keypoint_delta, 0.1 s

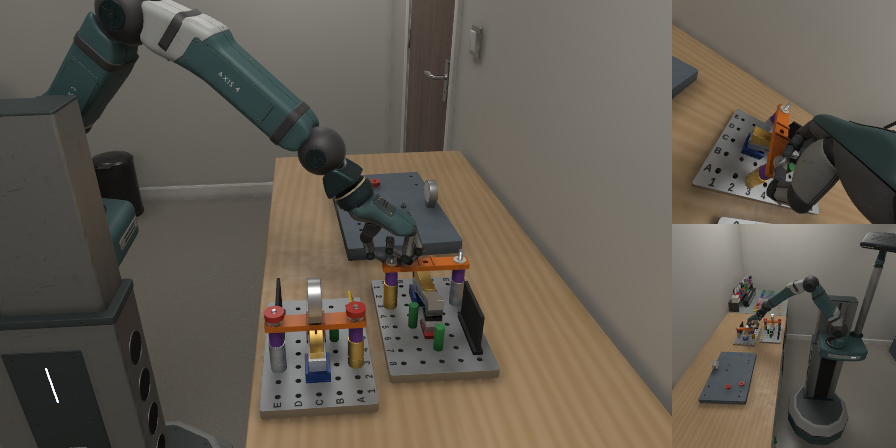R 88 489 778, 1 100 3, 96 0 -28, 8, tips 18 30 107, 18 61 108, 6 45 64. Base. Camera 596, -1 46 89, 100 2 0

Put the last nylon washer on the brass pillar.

R499503501508500497494500501t500503498i501495498m500500500 B500500500
